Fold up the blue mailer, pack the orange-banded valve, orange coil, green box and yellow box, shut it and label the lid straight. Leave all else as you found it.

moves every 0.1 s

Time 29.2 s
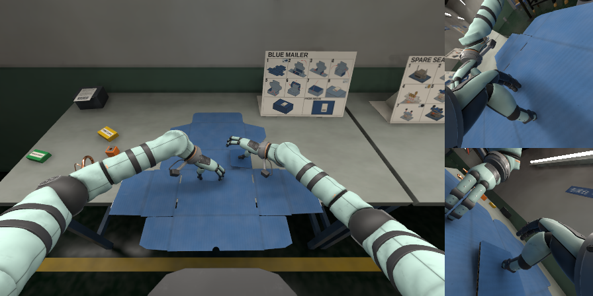C548 R508635371448579533433438541057t512504604i518574605m503574605e581603284 L485643344501600500400501502058t514496605i517426605m503424606e411588297 E500545

L500498499500500500500t499500500m500501499
hold
Rt500499500
hold
hold
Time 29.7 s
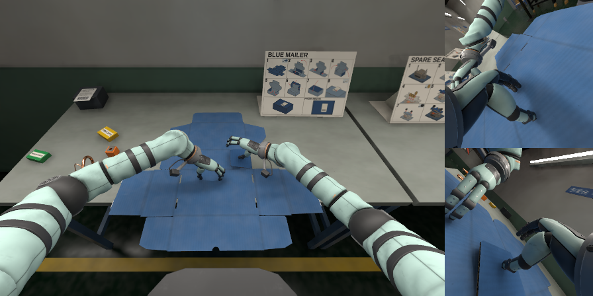C548 R508635371448579533433438541057t512504604i518574605m503574605e581603284 L485643344501600500400501502058t513496604i517426605m503425605e410588297 E500545

R500481499500499500500t501498500i500502500m500502500 Lt500501500i500498500m500499500
R503464499500497500500
R515457498500498499500t501498500
R525457494499499498500 Lm500499500
R523463482497496495500t500500501
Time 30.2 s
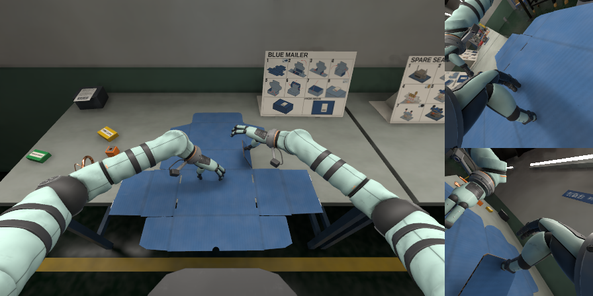C548 R514618369449580532431440540061t513502604i518576605m503576605e593593286 L485643344501600500400501502060t513497604i517424605m503425605e410588297 E500545

R515473471496492492500t500501500e533467499 L499497498t500501500
R503487461495489490500t500501500e525472499 L493490498500499501500
R493499455495487490500e516481499 L486483500500498499500
R488509452495486490500 L475482505501495494500
R487516451496486490500 L466485511503491489500
